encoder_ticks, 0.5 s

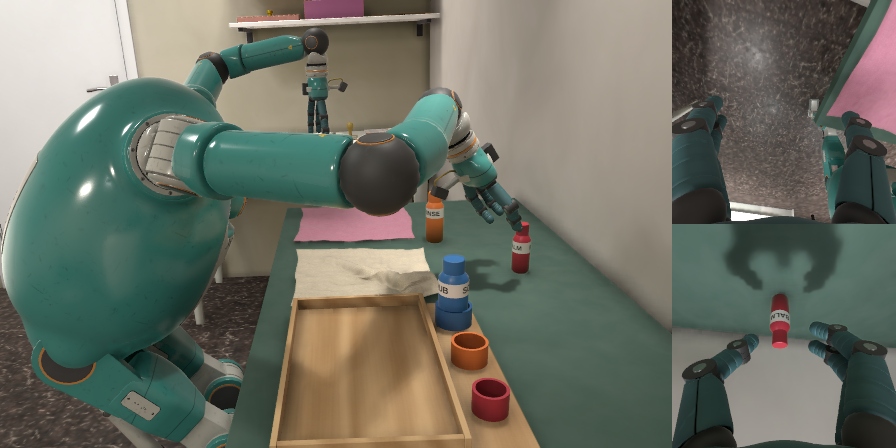R joints 95 76 -53 112 65 -79 -32, 614 -238 885, 54 0 -84, -3 100 -2, 56, tips 0 -37 145, 12 36 146, -12 36 146. L joints 81 108 -34 108 -70 100 -61, 429 421 957, 0 0 -100, 0 -100 0, 126, tips 0 75 145, 12 -74 147, -12 -74 147. Torso joints 349. Base. Camera 119 -1075 1196, 21 93 -32, 97 -24 -4
3130,2911,1440,3325,2785,1144,1684,56,0,-37,145,12,36,146,-12,36,146,2966,3282,1656,3273,1251,3180,1358,126,0,75,145,12,-74,147,-12,-74,147,349,0,0,2048

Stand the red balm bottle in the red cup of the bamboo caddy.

3101,2888,1425,3284,2750,1184,1668,44,0,-30,145,12,29,146,-12,30,146,2965,3282,1656,3274,1251,3180,1357,126,0,75,145,12,-74,147,-12,-74,147,349,0,0,2048
